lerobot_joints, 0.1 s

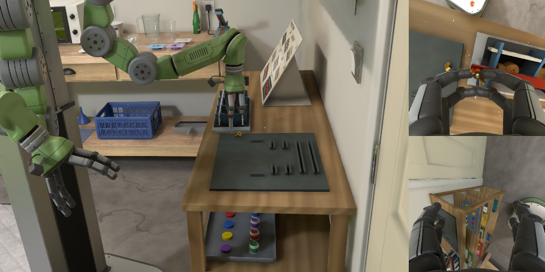R joints 56 -15 -4 145 162 143 -117, 334 -313 129, 56 22 -80, -73 -32 -60, 126, tips 18 -74 147, 18 74 147, -18 74 147, -18 -74 147. L joints 22 -12 52 69 125 142 41, 448 349 62, -1 0 -100, -48 88 0, 9, tips 18 13 130, 18 -12 130, -18 -6 130, -18 6 130. Torso joints 791. Base. Camera 937 -977 640, -38 82 -42, 92 39 -6
{"right_j1.pos": 56.4, "right_j2.pos": -15.4, "right_j3.pos": -4.3, "right_j4.pos": 144.6, "right_j5.pos": 162.4, "right_j6.pos": 143.2, "right_j7.pos": -117.2, "right_grip.pos": 100, "right_thumb_x.pos": 18.4, "right_thumb_y.pos": -73.8, "right_thumb_z.pos": 146.7, "right_index_x.pos": 18.4, "right_index_y.pos": 73.7, "right_index_z.pos": 146.7, "right_middle_x.pos": -18.4, "right_middle_y.pos": 73.7, "right_middle_z.pos": 146.7, "right_ring_x.pos": -18.4, "right_ring_y.pos": -73.6, "right_ring_z.pos": 146.7, "left_j1.pos": 22.4, "left_j2.pos": -12.3, "left_j3.pos": 52.2, "left_j4.pos": 69.4, "left_j5.pos": 124.7, "left_j6.pos": 141.8, "left_j7.pos": 40.8, "left_grip.pos": 7, "left_thumb_x.pos": 18.2, "left_thumb_y.pos": 12.9, "left_thumb_z.pos": 130.3, "left_index_x.pos": 18.4, "left_index_y.pos": -12.4, "left_index_z.pos": 130.0, "left_middle_x.pos": -18.4, "left_middle_y.pos": -6.0, "left_middle_z.pos": 129.5, "left_ring_x.pos": -18.4, "left_ring_y.pos": 5.6, "left_ring_z.pos": 129.5, "t1.pos": 791.0, "forward.pos": 0.0, "left.pos": 0.0, "turn_left.pos": 0.0}

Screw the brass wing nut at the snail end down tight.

{"right_j1.pos": 56.2, "right_j2.pos": -15.2, "right_j3.pos": -4.5, "right_j4.pos": 144.7, "right_j5.pos": 162.3, "right_j6.pos": 143.3, "right_j7.pos": -117.1, "right_grip.pos": 100, "right_thumb_x.pos": 18.4, "right_thumb_y.pos": -73.8, "right_thumb_z.pos": 146.7, "right_index_x.pos": 18.4, "right_index_y.pos": 73.6, "right_index_z.pos": 146.7, "right_middle_x.pos": -18.4, "right_middle_y.pos": 73.6, "right_middle_z.pos": 146.7, "right_ring_x.pos": -18.4, "right_ring_y.pos": -73.6, "right_ring_z.pos": 146.7, "left_j1.pos": 21.4, "left_j2.pos": -14.7, "left_j3.pos": 57.3, "left_j4.pos": 65.2, "left_j5.pos": 127.3, "left_j6.pos": 138.5, "left_j7.pos": 15.8, "left_grip.pos": 0, "left_thumb_x.pos": 18.2, "left_thumb_y.pos": 2.1, "left_thumb_z.pos": 123.5, "left_index_x.pos": 18.4, "left_index_y.pos": 2.6, "left_index_z.pos": 121.0, "left_middle_x.pos": -18.4, "left_middle_y.pos": 7.0, "left_middle_z.pos": 120.6, "left_ring_x.pos": -18.4, "left_ring_y.pos": -7.4, "left_ring_z.pos": 120.7, "t1.pos": 790.7, "forward.pos": 0.2, "left.pos": 0.0, "turn_left.pos": 0.0}
